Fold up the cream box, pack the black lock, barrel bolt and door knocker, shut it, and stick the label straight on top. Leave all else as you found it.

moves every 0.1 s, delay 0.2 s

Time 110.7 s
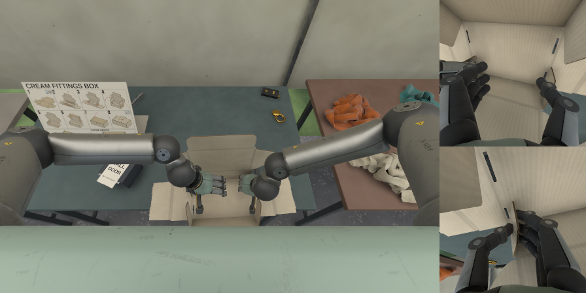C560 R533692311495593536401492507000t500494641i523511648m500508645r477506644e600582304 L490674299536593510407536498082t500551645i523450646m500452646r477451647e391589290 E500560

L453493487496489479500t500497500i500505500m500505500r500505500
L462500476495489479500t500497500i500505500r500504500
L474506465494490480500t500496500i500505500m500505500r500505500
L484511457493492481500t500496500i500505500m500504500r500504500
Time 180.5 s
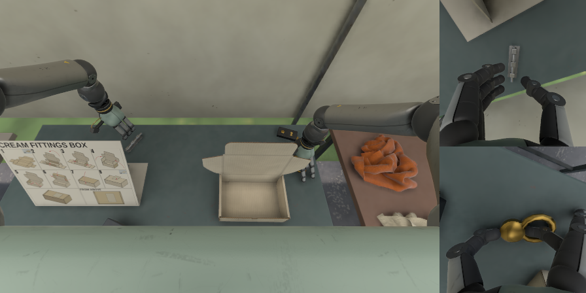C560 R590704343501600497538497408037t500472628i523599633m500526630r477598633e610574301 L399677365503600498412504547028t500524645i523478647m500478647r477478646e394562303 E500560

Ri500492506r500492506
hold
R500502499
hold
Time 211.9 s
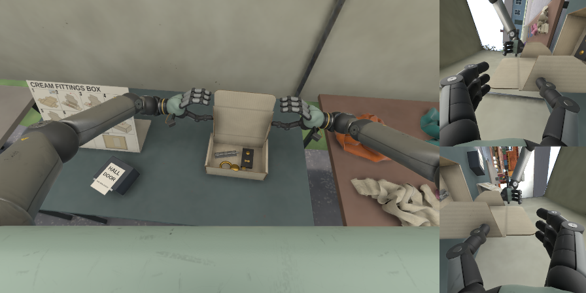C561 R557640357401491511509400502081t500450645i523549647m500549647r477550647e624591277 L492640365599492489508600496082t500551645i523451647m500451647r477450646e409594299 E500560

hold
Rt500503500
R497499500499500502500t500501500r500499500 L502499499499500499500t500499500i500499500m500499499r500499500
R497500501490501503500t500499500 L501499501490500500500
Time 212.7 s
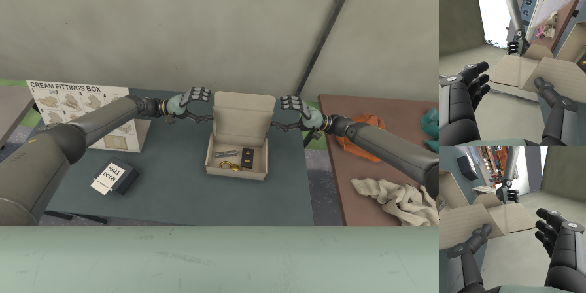C560 R557640358402488514515403521078t500452645i523549647m500548647r477549647e622595276 L492640366599489492509597477082t500549645i523450647m500449647r477450646e412596300 E500560

R498506502475502504500t500502500i500498500m500498500r500499500 L501503503475501502500
R498508505472501504500t500501500i500499500m500499500 L501503505475500502500t500507500i500497500m500497500r500497500
R499510508469500505500t500497500i500501500m500501500r500501500 L502505508473500503500t500504500i500499500m500499500r500499500
R499512509468501505500t500494500i500503500m500503500 L502506509472500503500t500507500i500496500m500497500r500496500
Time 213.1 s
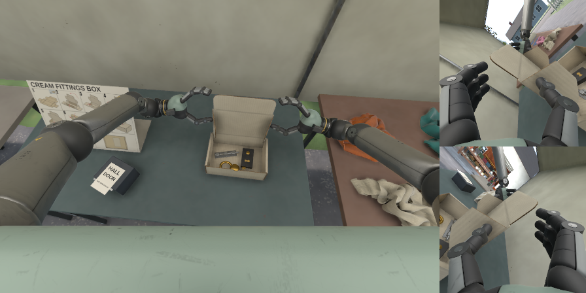C560 R557643359403489521521420556076t500454645i523548647m500547647r477549647e621597274 L492641368599490495505581442085t500552645i523449647m500448647r477449646e416596301 E500560

R498512508470499503500t500495500i500501500m500502500r500501500 L503507508475501504500t500507499i500496500m500496500r500496500
R493509505480492498500t500496500 L506504504486506507500t500507499i500496500r500496500
R490504504490485493500t500499500i500499500m500499500r500499500 L509499502497512509500t500503499i500499500m500499500r500499500
R491501504496485492500 L508497500502512508500t500503500i500499500m500499500r500499500
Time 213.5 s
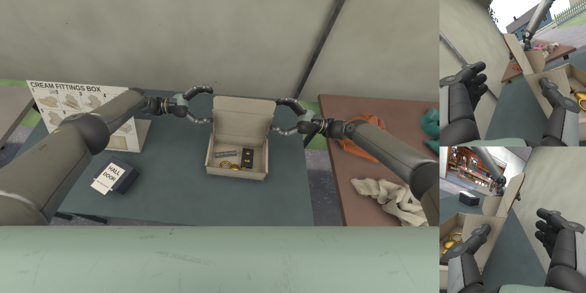C560 R556649363402495520520456588081t500450645i523549647m500549647r477549647e616597281 L493644373600496493496553415097t500559645i523445647m500444647r477445647e428593307 E500560

R493500502498488494500 L506497498503509506500t500501500
R493500499499489495500r500499500 L505498496502507504500e514508495
R493500499499490495500r500500499 L503498495502504502500t500499500i500501500r500501500e503507495
R494500498501493495500t500503500i500497500m500497500r500497500 L502498494505502502500t500496501i500501500e481497498
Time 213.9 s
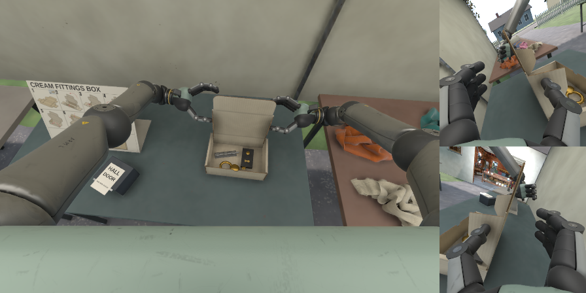C561 R554649364400504502500460592080t500450645i523549647m500548647r477549647e608591292 L495644373598506479479553418100t500561644i523444647m500444647r477444647e438591309 E500560

R495500497505495495500i500498500m500498500r500499500 L502496494510501503500t500492501i500502500m500502500r500502500e462488502
R496500495506497495500t500509500i500495500m500495500r500496500 L500495492513501503500t500488501i500504500m500504500r500504500e459484501
R496500494507497495500t500517499i500491500m500491500r500492500 L500495491513500502500t500483501i500507501m500508501r500508501
R497501494508497495500t500516499m500491500r500491500 L500495491514498502500t500484501i500507501m500508501r500508501
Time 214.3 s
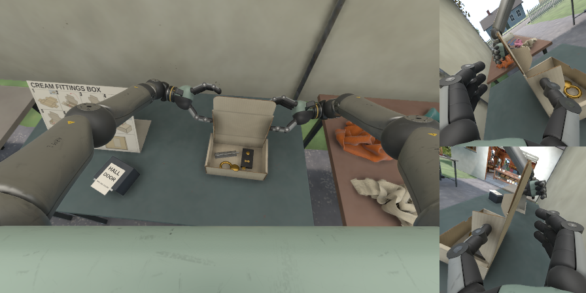C560 R552650363401511492488459590075t500453644i523547647m500546647r477547647e603588299 L496644371596512475473559424095t500558645i523445647m500444647r477445647e430590309 E500560

R497501494508497495500t500519497i500488499m500487499r500487499 L501495491514497502500t500483500i500508500m500508500r500508500
R496500494508497495500t500497501i500497500m500498500r500497500 L500495491514498501500t500490500
R496500494508497496500t500492502 L500496491513498501500t500492499i500505499m500504499r500504499
R498501494508497496500t500491502i500500501m500501500r500500501 L500497491513498501500t500497500i500503500
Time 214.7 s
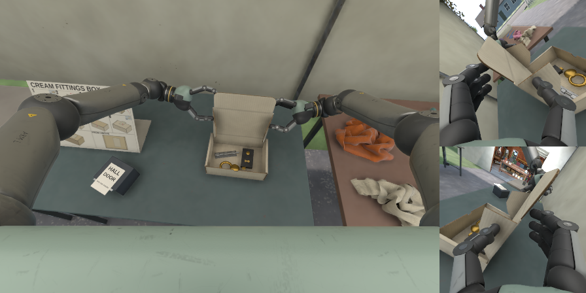C560 R551651361403520488480451585047t500470643i523535646m500534646r477535646e608583298 L496642368596521482472574439071t500543646i523454647m500454647r477455647e411580307 E500560

R497502494507497495500t500494501i500499500m500499500 L500497492514498501500t500499500
R498501496506498496500t500496501r500498500 L500497493512498501500t500497499i500505500m500503500r500503500
R499501497504499498500 Lt500498499i500504500
Rt500499501 L501499498502500500500t500498499i500502500m500502500r500502500
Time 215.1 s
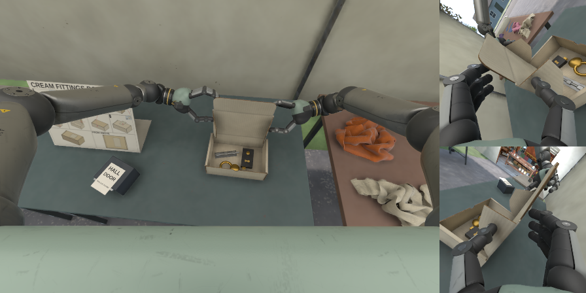C560 R551651360404526486473445580056t500462645i523536647m500536646r477536647e610580298 L496641366596525488472583451069t500543645i523456647m500456647r477457646e405576306 E500560

Lt500499500
Rt500501500 Lm500499500
R499500498501500499500t500499500i500497500m500497500r500497500 L501499498503500500500t500499500r500499500
R498501496504498497500t500504499i500498500m500498500r500498500 L501499495508499501500t500501500i500499500m500498500r500498500
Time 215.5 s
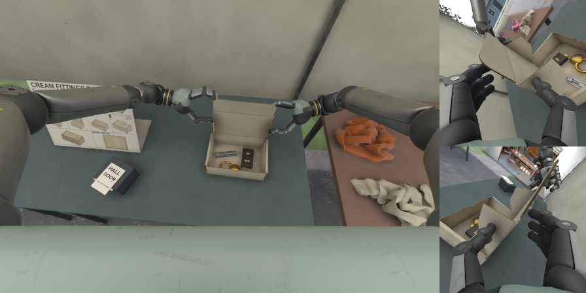C560 R551651359405527486472444578057t500460646i523535647m500535646r477535647e611579298 L496641365596526490472584454068t500544645i523457647m500458647r477459646e403574306 E500560

R498501495505498496500t500506499i500497500m500498500r500497500 L501500491514500501500m500498500r500497500
R498502494504499496500t500507499i500497500m500498500r500497500 L501500487520505500500t500502500i500499500m500498500r500497500
R499503493502500496500t500507499m500497499 L502500483524508500500t500500501i500501500m500501500r500499500e500490503
R499504494501501495500i500497499r500497499 L502502482525509500500t500499500m500501500
